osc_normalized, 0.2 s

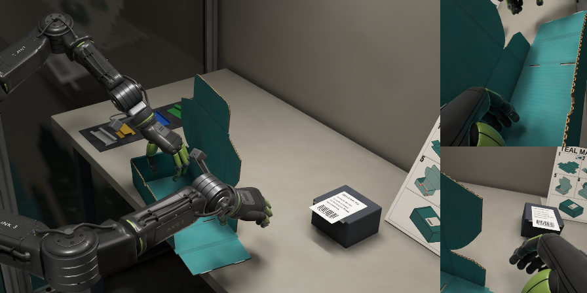R 642 -133 98, -5 48 -88, 97 23 7, 58, tips 15 10 125, 21 83 125, 4 83 125, -13 84 122, -27 85 109. L 510 134 56, 1 0 -100, -86 51 0, 41, tips 15 -18 124, 21 -75 126, 4 -75 126, -12 -76 122, -28 -78 110. Base. Camera 374 -1272 960, 17 85 -50, 98 -19 1

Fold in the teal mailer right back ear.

[-0.008, -0.003, -0.047, 0.000, 0.000, 0.000, -0.20, 0.000, 0.000, 0.000, 0.000, 0.000, 0.000, 0.000, 0.000, 0.000, 0.000, 0.000, 0.000, 0.000, 0.000, 0.000, -0.002, -0.004, -0.164, 0.004, 0.002, -0.146, 0.14, 0.000, 0.000, 0.000, 0.000, 0.000, 0.000, 0.000, 0.000, 0.000, 0.000, 0.000, 0.000, 0.000, 0.000, 0.000, 0.000, 0.000, 0.000]
